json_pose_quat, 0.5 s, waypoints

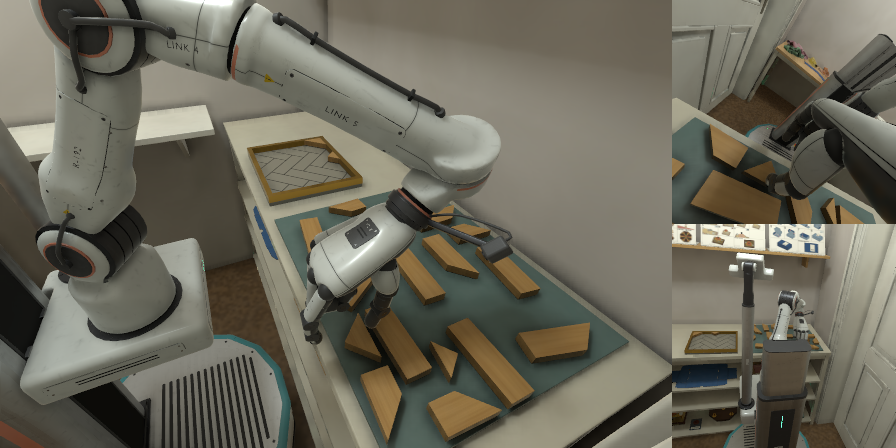R 398 -276 911, -8 1 -100, -100 5 8, 46, tips 21 20 176, 22 113 178, 9 62 105, -14 57 94, -30 56 84. Base. Camera 274 -530 1326, 31 73 -61, 92 -40 0
{"arm": {"position": [0.398, -0.276, 0.911], "rotation": [0.028, 0.690, -0.723, -0.031], "gripper": 0.046, "thumb": [0.021, 0.020, 0.176], "index": [0.022, 0.113, 0.178], "middle": [0.009, 0.062, 0.105], "ring": [-0.014, 0.057, 0.094], "little": [-0.030, 0.056, 0.084]}, "base": [0.000, 0.000, 0.000]}

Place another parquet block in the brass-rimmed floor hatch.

{"arm": {"position": [0.393, -0.276, 0.889], "rotation": [0.028, 0.693, -0.720, -0.031], "ring": [-0.014, 0.057, 0.093]}, "base": [0.000, 0.000, -0.001]}
